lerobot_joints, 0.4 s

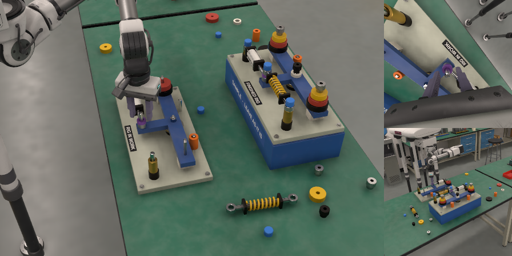R joints -21 103 86 131 78 85 26, 496 -255 897, 1 0 -100, -70 71 0, 38. Torso joints 586. Base. Camera 87 -1273 1837, 36 64 -67, 87 -49 -1
{"j1.pos": -21.5, "j2.pos": 102.6, "j3.pos": 86.3, "j4.pos": 130.7, "j5.pos": 78.3, "j6.pos": 84.7, "j7.pos": 26.2, "grip.pos": 34, "t1.pos": 586.3, "forward.pos": 0.0, "left.pos": 0.0, "turn_left.pos": 0.0}

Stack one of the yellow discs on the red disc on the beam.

{"j1.pos": -33.8, "j2.pos": 102.7, "j3.pos": 80.5, "j4.pos": 131.8, "j5.pos": 74.1, "j6.pos": 88.7, "j7.pos": 38.5, "grip.pos": 58, "t1.pos": 586.3, "forward.pos": 0.0, "left.pos": 0.0, "turn_left.pos": 0.0}
